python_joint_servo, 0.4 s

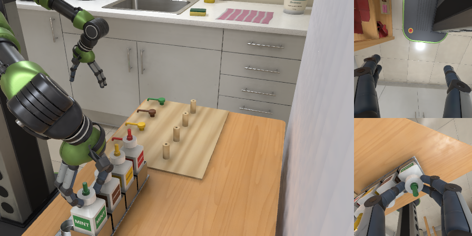R joints 32 23 57 35 -86 80, 539 -444 912, -4 -7 -100, -43 -90 8, 29, tips 0 -23 145, 12 23 146, -12 22 146. L joints 1 -33 96 0 -103 -1, 121 221 820, 0 0 -100, -100 0 0, 126, tips 0 75 145, 12 -74 147, -12 -74 147. Torso joints 825. Base. Camera 873 -877 1394, -27 82 -50, 95 31 1
right.servo_j([0.556, 0.406, 0.991, 0.618, -1.493, 1.388])
right.gripper.move(0.029)
right.move_thumb(0.000, -0.023, 0.145)
right.move_index(0.012, 0.023, 0.146)
right.move_middle(-0.012, 0.022, 0.146)
left.servo_j([0.010, -0.585, 1.680, -0.007, -1.795, -0.009])
left.gripper.move(0.126)
left.move_thumb(0.000, 0.075, 0.145)
left.move_index(0.012, -0.074, 0.147)
left.move_middle(-0.012, -0.074, 0.147)
torso.move(0.825)
base.move(0.000, 0.000, 0.000)

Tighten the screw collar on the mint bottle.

right.servo_j([0.524, 0.255, 1.210, 0.466, -1.012, 2.280])
right.gripper.move(0.014)
right.move_thumb(0.000, -0.009, 0.140)
right.move_index(0.012, 0.012, 0.143)
right.move_middle(-0.012, 0.011, 0.142)
left.servo_j([0.010, -0.584, 1.679, -0.007, -1.795, -0.009])
